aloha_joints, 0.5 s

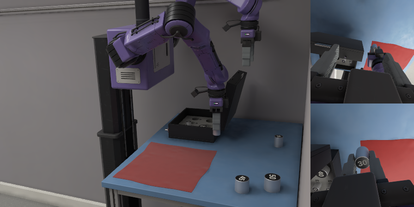R joints 119 21 43 119 86 55 -122, 387 -90 115, 0 0 -100, 18 -98 0, 29. L joints 150 -8 34 83 12 -81 60, 492 2 364, 0 0 -100, 0 -100 0, 94. Torso joints 816. Base. Camera 667 -1396 608, -37 89 -28, 93 37 -5
[2.625, -0.131, 0.589, 1.449, 0.211, -1.417, 1.053, 1.00, 2.075, 0.369, 0.742, 2.081, 1.497, 0.959, -2.134, 0.31, 0.816, 0.000, 0.000, 0.000]

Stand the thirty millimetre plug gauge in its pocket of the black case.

[2.625, -0.131, 0.589, 1.450, 0.210, -1.415, 1.053, 1.00, 2.032, 0.045, 0.965, 2.131, 1.452, 0.998, -1.997, 0.00, 0.816, 0.000, 0.000, 0.000]
